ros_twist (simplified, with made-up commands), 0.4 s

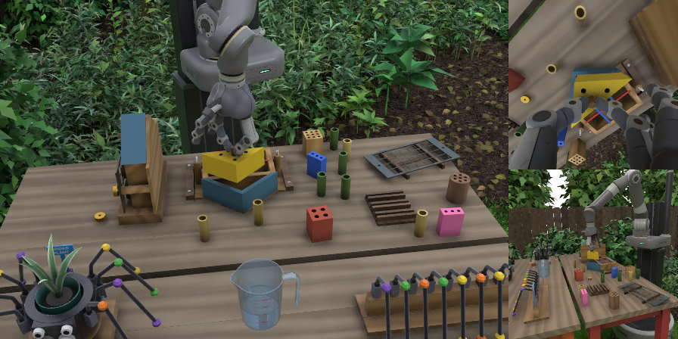R 482 -154 178, -7 -3 -100, -88 -46 7, 8, tips 0 -18 175, 30 95 176, 0 13 178, -30 95 176. Base. Camera 1534 -568 863, -76 34 -56, 43 90 -4

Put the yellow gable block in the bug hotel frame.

twist: {linear: {x: 0.001, y: 0.029, z: -0.040}, angular: {x: 0.01, y: -0.01, z: -0.07}}
gripper: {position: 0.000}
thumb: {thumb_x: 0.000, thumb_y: 0.000, thumb_z: 0.000}
index: {index_x: 0.000, index_y: 0.000, index_z: 0.000}
middle: {middle_x: 0.000, middle_y: 0.000, middle_z: 0.000}
ring: {ring_x: 0.000, ring_y: 0.000, ring_z: 0.000}
cmd_vel: {linear: {x: 0.000, y: 0.000}, angular: {z: 0.000}}
